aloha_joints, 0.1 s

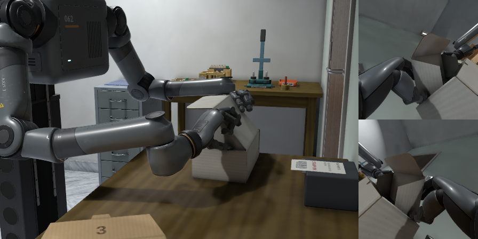R joints 10 20 -9 95 118 -51 -93, 579 -37 923, 46 78 -42, 9 43 90, 43, tips 17 17 123, 26 77 125, 6 76 125, -13 41 65. L joints 1 34 -1 98 133 -50 -98, 562 163 923, 56 -70 -43, -14 43 -89, 47, tips 17 -16 124, 27 -80 124, 6 -78 124, -13 -40 66. Torso joints 657. Base. Camera 869 -1020 1192, -39 89 -22, 92 40 -1
[0.013, 0.590, -0.023, 1.719, 2.317, -0.877, -1.715, 0.49, 0.017, -0.016, 0.124, 0.027, -0.080, 0.124, 0.006, -0.078, 0.124, -0.013, -0.040, 0.066, 0.175, 0.350, -0.151, 1.654, 2.063, -0.883, -1.625, 0.45, 0.017, 0.017, 0.123, 0.026, 0.077, 0.125, 0.006, 0.076, 0.125, -0.013, 0.041, 0.065, 0.657, 0.000, 0.000, 0.000]

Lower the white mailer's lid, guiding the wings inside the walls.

[0.029, 0.552, 0.001, 1.676, 2.320, -0.980, -1.830, 0.49, 0.017, -0.015, 0.124, 0.026, -0.079, 0.124, 0.006, -0.078, 0.124, -0.013, -0.040, 0.065, 0.193, 0.332, -0.130, 1.595, 2.118, -0.980, -1.775, 0.53, 0.017, 0.013, 0.123, 0.026, 0.081, 0.125, 0.006, 0.081, 0.125, -0.013, 0.041, 0.065, 0.656, 0.000, 0.000, 0.000]
